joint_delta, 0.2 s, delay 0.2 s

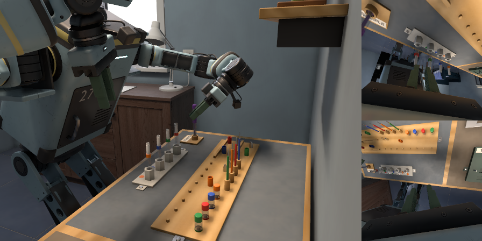R joints 120 73 -63 129 -64 99 -132, 357 -278 283, 0 25 -97, 24 -94 -24, 26. L joints 101 36 -76 95 124 -96 85, 405 106 145, -64 -37 -68, 44 -90 7, 16. Torso joints 385. Base. Camera 742 -757 414, -39 87 -30, 92 40 -2

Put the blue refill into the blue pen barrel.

R499500500500500500500500 L598419485464310480408500
